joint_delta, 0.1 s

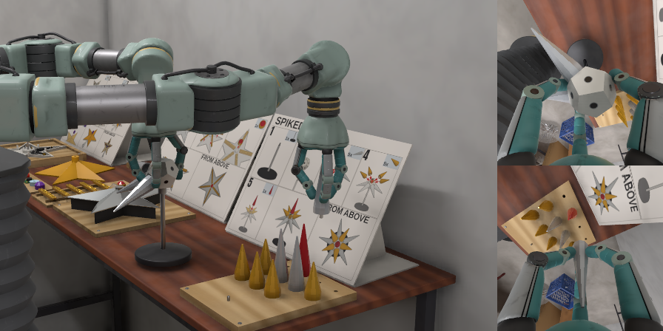R joints 89 38 -79 46 -139 119 -146, 633 -415 179, 0 0 -100, 39 -92 0, 18, tips 0 -16 146, 16 9 146, -15 9 146. L joints 91 -1 -87 77 -127 114 37, 499 -85 168, -1 0 -100, 100 -6 -1, 53, tips 0 56 146, 21 -13 146, -20 -12 146. Torso joints 381. Base. Camera -465 -1342 595, 68 69 -25, 72 -70 0

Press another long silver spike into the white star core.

R500501500503500500502485t500516492i480489488m521489487 L514513484513527477275486t500481498i478514487m521512488 B500500500
